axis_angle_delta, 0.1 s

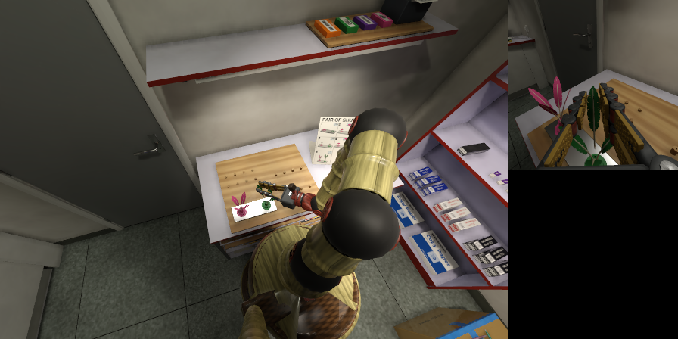R 405 -12 207, 71 64 -31, 67 -74 1, 21. Camera 39 164 1036, 49 -18 -85, -35 -94 0

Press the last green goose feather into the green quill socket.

position: -0.1 0.0 -0.1; gripper: 1.6
